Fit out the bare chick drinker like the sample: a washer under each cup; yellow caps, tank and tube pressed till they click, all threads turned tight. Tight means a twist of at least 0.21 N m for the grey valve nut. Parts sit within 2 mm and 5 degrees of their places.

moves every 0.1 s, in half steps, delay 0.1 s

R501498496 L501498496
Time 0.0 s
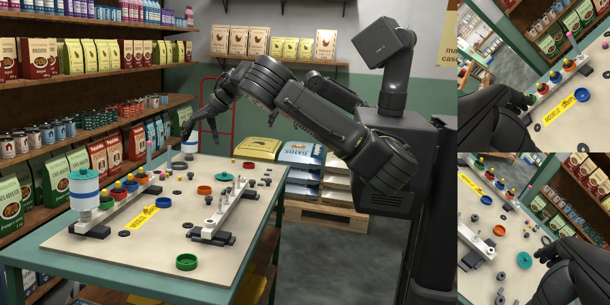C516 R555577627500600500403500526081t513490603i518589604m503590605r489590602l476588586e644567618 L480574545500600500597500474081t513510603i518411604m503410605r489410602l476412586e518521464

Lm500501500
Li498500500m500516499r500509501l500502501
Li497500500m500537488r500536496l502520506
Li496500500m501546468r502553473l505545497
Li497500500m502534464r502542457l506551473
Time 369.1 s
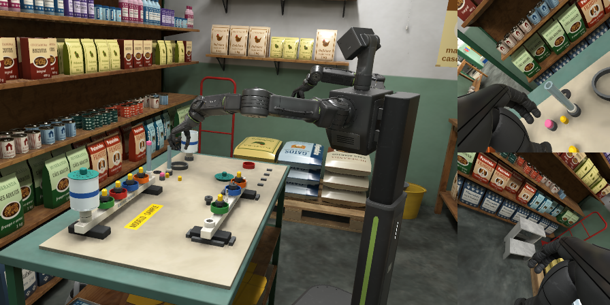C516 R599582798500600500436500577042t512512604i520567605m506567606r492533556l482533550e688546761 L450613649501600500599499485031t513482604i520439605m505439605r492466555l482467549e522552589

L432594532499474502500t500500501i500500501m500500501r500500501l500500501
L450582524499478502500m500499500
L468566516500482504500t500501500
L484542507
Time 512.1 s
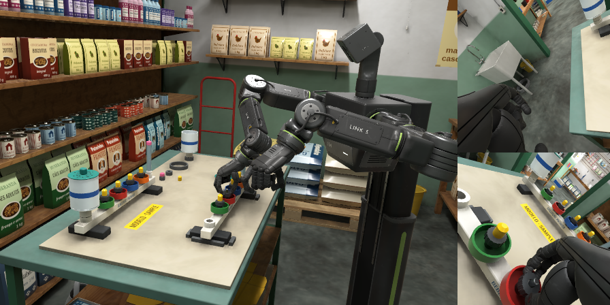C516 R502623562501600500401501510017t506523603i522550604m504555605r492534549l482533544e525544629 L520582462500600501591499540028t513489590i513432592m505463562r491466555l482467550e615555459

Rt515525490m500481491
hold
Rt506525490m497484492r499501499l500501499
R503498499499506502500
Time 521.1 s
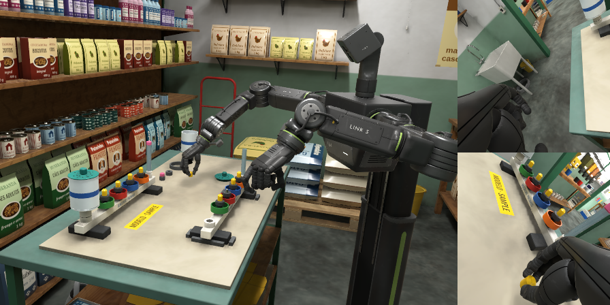C516 R470626618500600500409500460009t512529604i520549606m506551605r492533549l482534544e536554682 L520582462500600501591499540028t513489590i513432592m505463562r491466555l482467550e615555458

R572464380
R572464380498496499500
R571462382e469478436
R571462382t502511497r500501499
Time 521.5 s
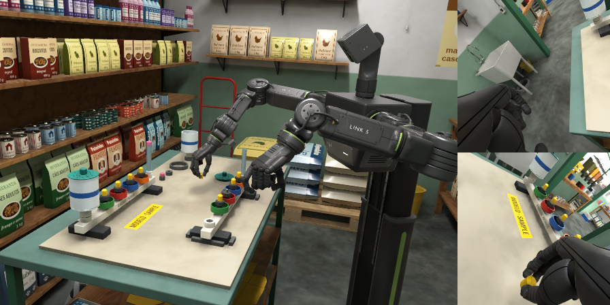C516 R482621598500600500409500458008t512529604i520548606m506551605r492534548l482535543e532551674 L520582462500600501591499540028t513489590i513433592m505463562r491466555l482467550e615555459

R571462384500498500500
R571464384
R571464384500498500500e473480410
R569468389i499494498m499493497r499501499e477480405
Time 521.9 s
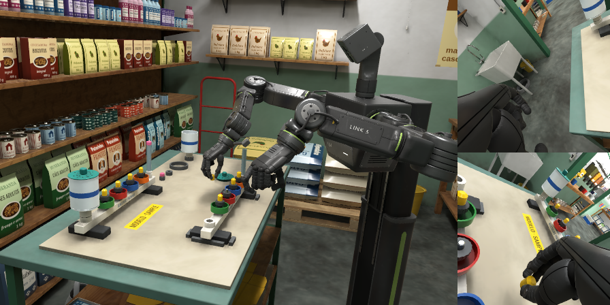C516 R492615579500600500410500457008t512529604i520548606m506551605r492535547l482535543e527548661 L520582462500600501591499540028t513489590i513432592m505463562r491466555l482467550e615555459

R563472398500498500500e481482409
R551488419e486494424
R537506443498498499500e490504443
R523512468498498499500
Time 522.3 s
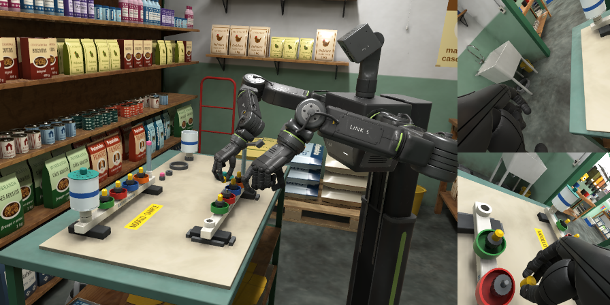C516 R501612564500600501410500457008t513528604i520548606m505551605r491536547l482535543e524546648 L520582462500600501591499540028t513489590i513432592m505463562r491466555l482467550e615555458

hold
hold
hold
R501500503
hold
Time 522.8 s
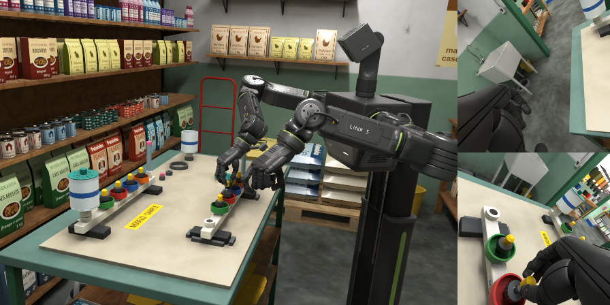C516 R502614562500600500410500456008t513528604i520548606m505551605r491536547l482535543e524546646 L520582462500600501591499540028t513489590i513433592m505463562r491466555l482467550e615555458

hold
hold
R500500506
hold
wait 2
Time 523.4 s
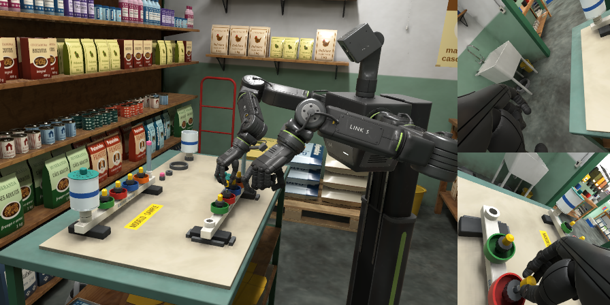C516 R502614563500600500410500456008t513528604i520548606m505551605r491536547l482535543e524546646 L520582462500600501591499540028t513489590i513433592m505463562r491466555l482467550e615555458

hold
R503498503497500501500
R505500504495500502500
R507502505492500503500
R507508505
R505512504
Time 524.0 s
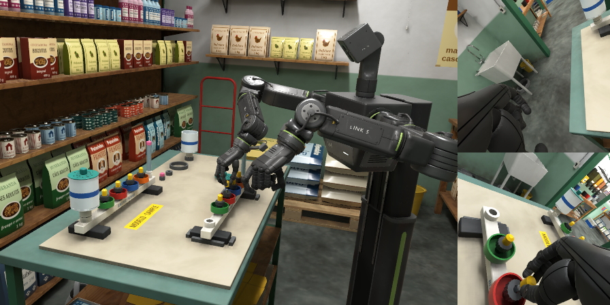C516 R503614563499600497410498456008t513528604i520548606m505551605r491536547l482535543e524547647 L520582462500600501591499540028t513489590i513433592m505463562r491466555l482467550e615555458

R501514503
R502514501
R502514501
R501514503
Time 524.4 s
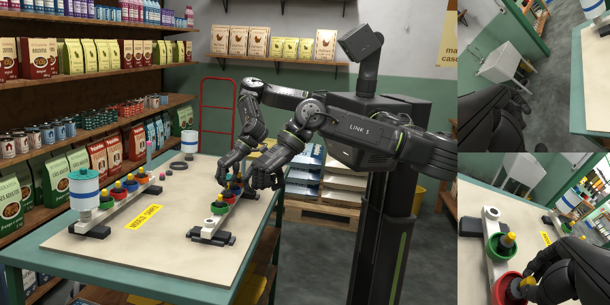C516 R503616563498600496410497456008t513528604i520548606m505551605r491536547l482535543e524549647 L520582462500600501591499540028t513489590i513432592m505463562r491466555l482467550e615555458

R501512503
Rt500511497i499495498m500494497
hold
hold
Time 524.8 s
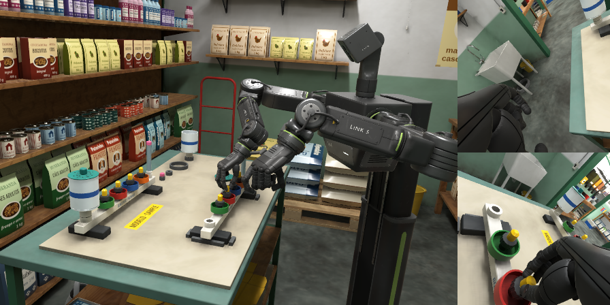C516 R503618563498600496410497456008t513528605i520548605m505550605r491536547l482535543e524550647 L520582462500600501591499540028t513489590i513433592m505463562r491466555l482467550e615555458

Rt500509497i499496498m500496498
Rt500503499i500499499m500499499
Rt500499500i500501500m500501500
R500496504500502500500t500499500i500501500m500501500
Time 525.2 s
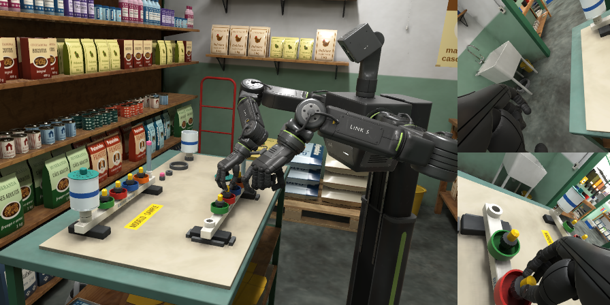C516 R503618563498600497410497456009t513528605i521548605m505551605r491536547l482535543e524550647 L520582462500600501591499540028t513489590i513433592m505463562r491466555l482467550e615555458

R501478503500500500500t500498500i500502500m500502500
R499458502t500498500i500502500m500502500
R482456495t500495500i500507500m500505500r500499501l500499501
R468470488t500492500i499510500m500508500l500500502e501484485
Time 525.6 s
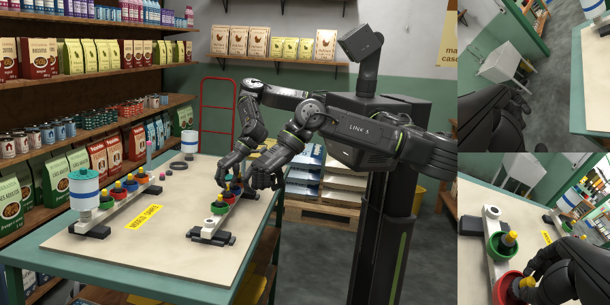C516 R502615563498600497410497456014t513525605i521551605m505553605r491536547l482535543e524548648 L520582462500600501591499540028t513489590i513433592m505463562r491466555l482467550e615555458

R465490486m500506500r500499505l500499503
R474502490r500499504
R486508497t500499500l501498504
R496510500r500499503
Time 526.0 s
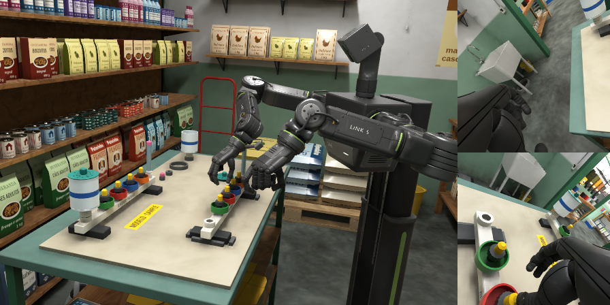C516 R497613560499600497410498456029t513518605i520560605m505560605r491534551l481534546e524547645 L520582462500600501591499540028t513489590i513433592m505463562r491466555l482467550e615555459

R499512504
R500514504l500500502
R498518506r500500502
R498522506
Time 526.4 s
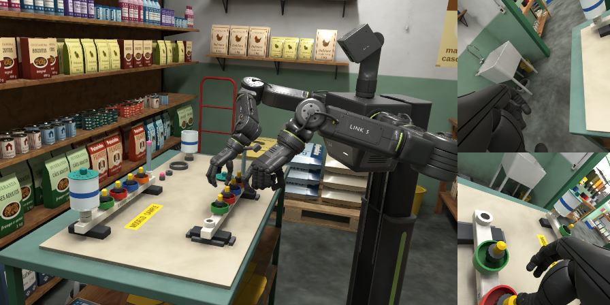C516 R497614560498600497410497456029t513518605i520560605m505560605r491533554l482533549e524548645 L521582462500600501591500540028t513489590i513432592m505463562r491466555l482467550e615555458

R498524506
hold
Rt499498500
hold
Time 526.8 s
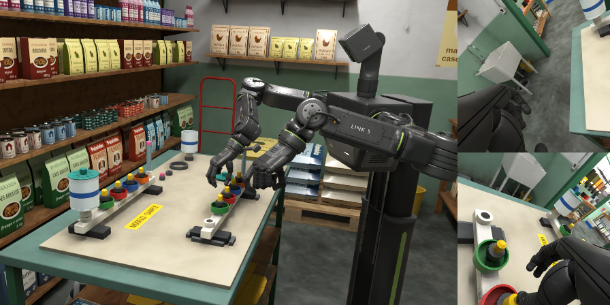C516 R497614561499600496410498456028t514520604i520560605m505560605r491533555l482533550e524549645 L521582462500600501591500540028t513489590i513432592m505463562r491466555l482467550e614555459

Rt498497501
hold
R499514504t498494501i500503500m501503500
R499506504t498493501
R500494504t497492502
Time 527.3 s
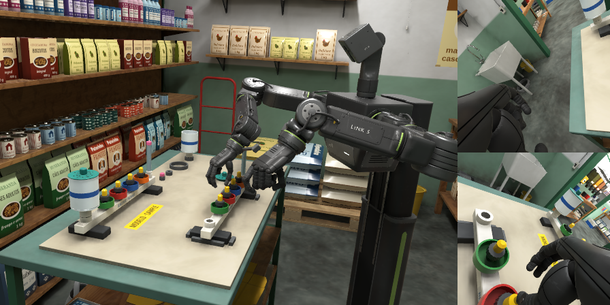C516 R496615561499600497410498456031t514518603i520562605m505562605r491533555l482533550e524549645 L521582462500600501591500540028t513489590i513433592m505463562r491466555l482467550e614555459

R500484504m500501500
R495474518499502502500t497494501
R482468536499506502500t499498500e507478526
R463476563499512502500t501502499
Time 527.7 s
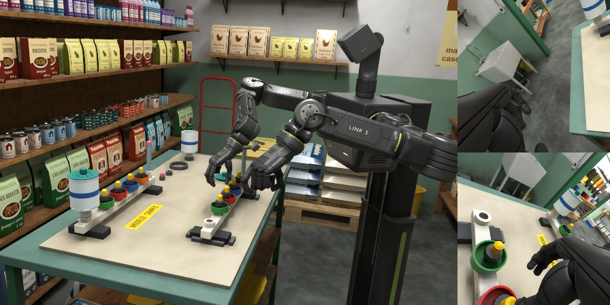C516 R496612562499600497410498457039t511511605i520563605m506563605r491533555l482533550e524547648 L520582462500600501591499540028t513489590i513433592m505463562r491466555l482467550e615555458

R440494588502516501500t502504499
R424512608502518501500
R416520618502520501500e515512568
R416524622500520500500
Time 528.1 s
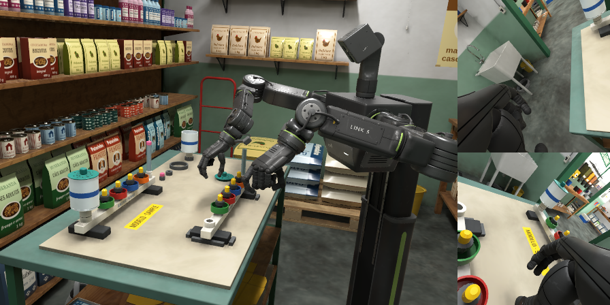C516 R486611575498600497407498464036t513515604i520563605m506563605r491533555l482533550e526548658 L520582462500600501591499540028t513489590i513433592m505463562r491466555l482467550e615555459

R418526623502520501500
R419526621502520501500
R417526620502520501500e515520544
R415526621502522501500e512518535
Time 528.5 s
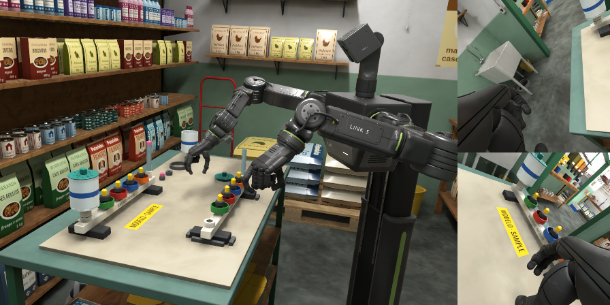C516 R472616594498600498403498475036t513515604i520563605m506563605r491533555l482533550e529551667 L520582462500600501591499540028t513489590i513433592m505463562r491466555l482467550e615555458

R417526620500522500500e511516528
R416526622500522500500
R417524620502520501500
R417524620502520501500
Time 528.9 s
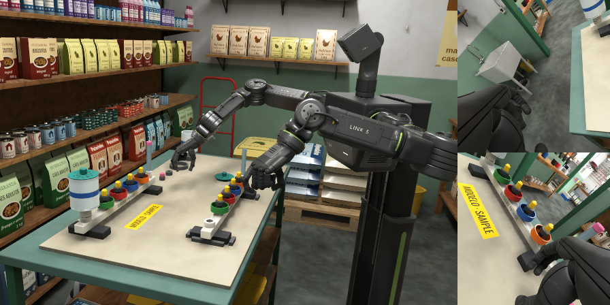C516 R458620614499600498401499486036t513515604i520563605m506563605r491533555l482533550e531553672 L520582462500600501591499540028t513489590i513433592m505463562r491466555l482467550e615555458

R417524620502520501500
R420524619502520501500e489530485
R423524612502520501500e488530476
R433520596502518501500e486530469
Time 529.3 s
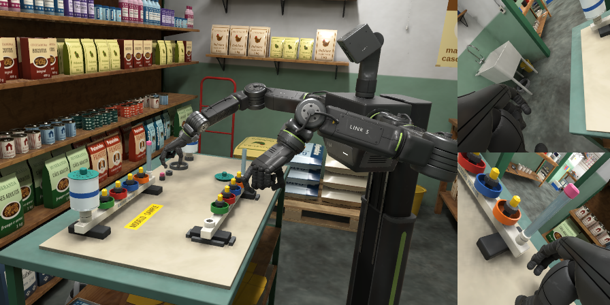C516 R445624633499600499400499497036t513515604i520563605m506563605r491533555l482533550e530558671 L520582462500600501591499540028t513489590i513433592m505463562r491466555l482467550e615555458

R446516578502514501500e485530466
R464510555
hold
R493502512499502502500
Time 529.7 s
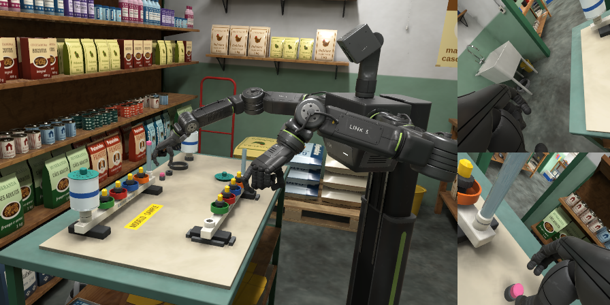C516 R436627645500600500400500504036t513515604i520563605m506563605r491533555l482533550e529562667 L520582462500600501591499540028t513489590i513432592m505463562r491466555l482467550e615555458

hold
R502498501
hold
hold
hold
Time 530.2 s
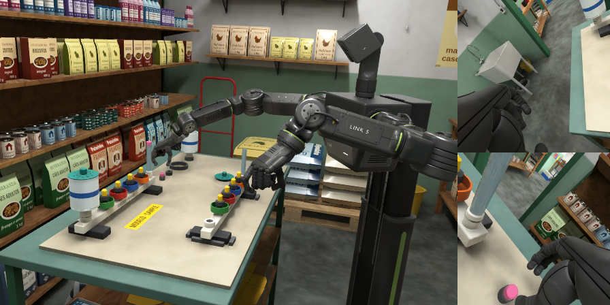C516 R435627646499600500400499505036t513515604i520563605m506563605r491533555l482533550e528562667 L520582462500600501591499540028t513489590i513433592m505463562r491466555l482467550e615555458

R504498500
R505498498
hold
hold
hold
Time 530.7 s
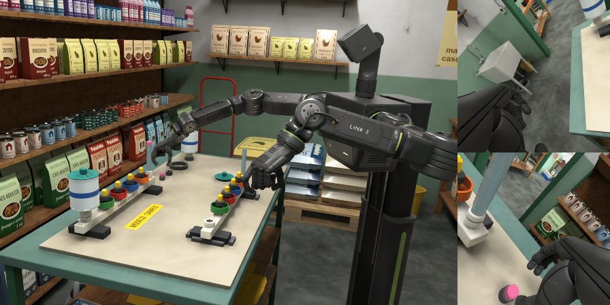C516 R436627645499600500400499505036t513515604i520563605m506563605r491533555l482533550e528562667 L520582462500600501591499540028t513489590i513432592m505463562r491466555l482467550e615555458

R504516501501500498500
R504534501
R504550501
R504554501
R504546501
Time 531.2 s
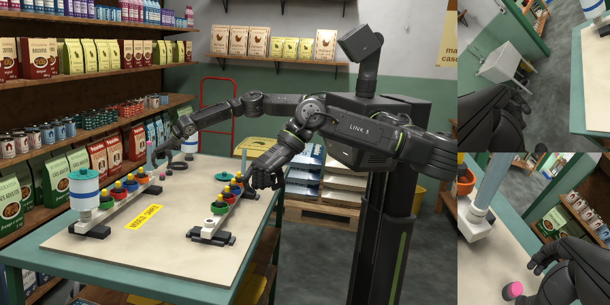C516 R436632646500600500400500505036t513515604i520563605m506563605r491533555l482533550e528566665 L520582462500600501591499540028t513489590i513433592m505463562r491466555l482467550e615555459

R504534501
hold
hold
hold
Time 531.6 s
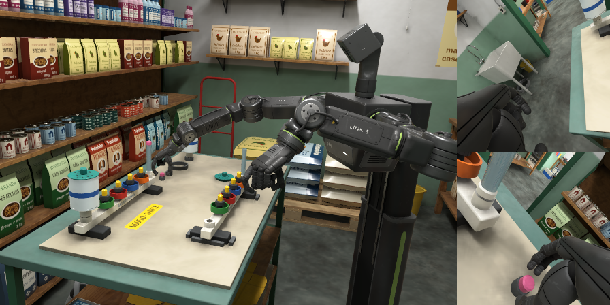C516 R436638646500600500400500505036t513515604i520563605m506563605r491533555l482533550e528569664 L520582462500600501591499540028t513489590i513433592m505463562r491466555l482467550e615555458

hold
Rt500502500i500498500m500498500
R504500500500502500500t500504500i500495500m500495500
Rt500504500
Rt500504500i500495500m500495500
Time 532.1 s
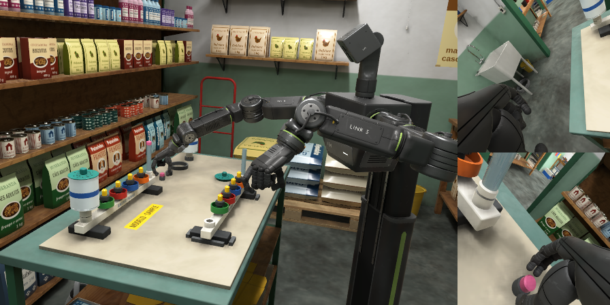C516 R436638646500600500400500506029t513518604i520559605m505559605r491533555l482533550e528569664 L520582462500600501591499540028t513489590i513433592m505463562r491466555l482467550e615555458

R502498501t500504500i500496500m500495500
R502498501500502500500i500496500m500495500
Rt500504500i500495500m500495500
Rt500504500i500495500m500495500
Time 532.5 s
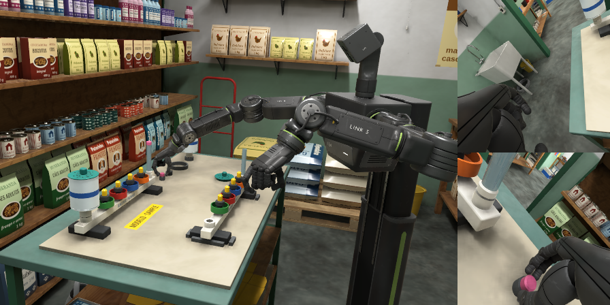C516 R436638645500600500400500507019t513522604i520554605m505553605r491533555l482533550e528569664 L520582462500600501591499540028t513489590i513433592m505463562r491466555l482467550e615555458

Rt500504500i500495500m500495500
R504496501t500499500i500495500m499500500
R504492501i500495500m500501500
R504488501t500504499i500499499m500497499
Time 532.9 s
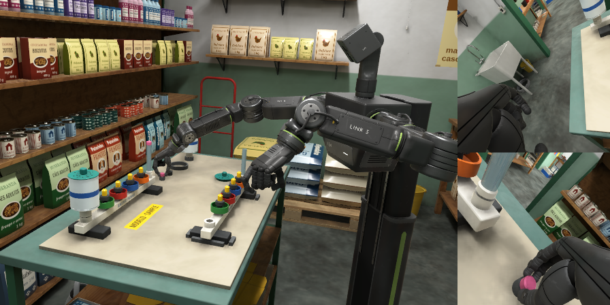C516 R436638645500600500400500507016t513522605i520549606m505552606r491533555l482533550e528568664 L520582462500600501591499540028t513489590i513433592m505463562r491466555l482467550e615555458

R504478501t500510498i499497498m500495498r500501498l501500498
R504466501t500507499i499498499m500496499r500500497
R504448501t500507499i499497499l501500498
R504436501500498500500t500508498i499496499m500496498r500500498l500500498
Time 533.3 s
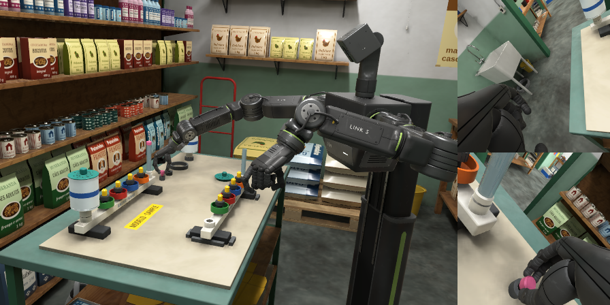C516 R436634646500600500400500507014t513524605i520550605m505551606r492533553l482533548e528566665 L520582462500600501591499540028t513489590i513432592m505463562r491466555l482467550e615555458

R502432501t501509498m500495498r500500498
R502440501r500500498l501500498e502468507
R502458501500498500500r500500498l501501498
Rr500500498
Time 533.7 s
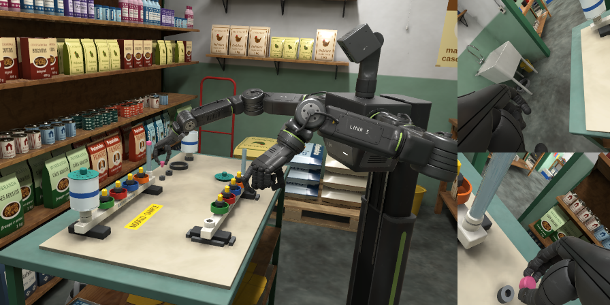C516 R436624646500600500400500506014t513524605i520550605m506551605r492533550l483533546e529561668 L520582462500600501591499540028t513489590i513433592m505463562r491466555l482467550e615555459

R504492501t500509497m499495498r500501498l500500498
Rt500510497i499495498l500500498
hold
Rm500494497r500501499l500501499
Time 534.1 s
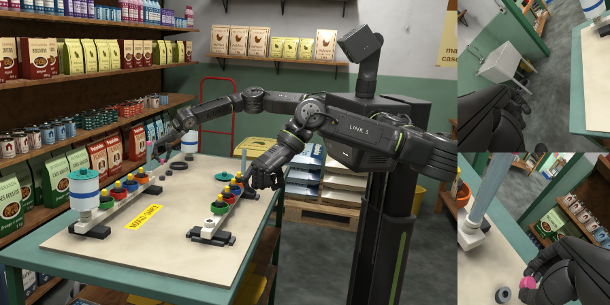C516 R436623646500600500400500505013t513524604i519550605m505551605r492534549l482534544e529560668 L520582462500600501591499540028t513489590i513433592m505463562r491466555l482467550e615555458

B498496500
B492487499
B485477499
Rm500495498r500501499l500501500 B483473498
